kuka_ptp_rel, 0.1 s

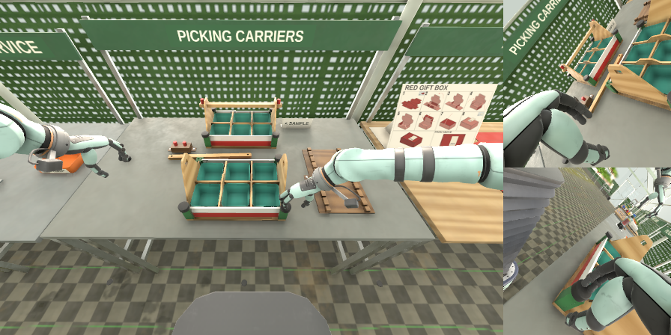R joints 84 70 -96 115 124 -37 -38, 402 -134 97, 0 3 -100, 1 100 3, 42, tips 12 12 105, 18 66 106, 3 67 105. L joints 40 108 -35 121 109 -51 29, 439 360 240, 0 0 -100, -94 34 0, 45, tips 13 -11 105, 18 -68 106, 3 -68 105. Torso joints 253. Base. Head 0 42. Camera 135 1 577, 66 0 -75, 0 -100 0

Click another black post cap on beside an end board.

R: GRIP(42.0)
L: PTP_REL {A1 0.01, A2 -0.01, A3 0.01, A4 0.03, A5 -0.04, A6 -0.02, A7 0.07}
L: GRIP(45.1)
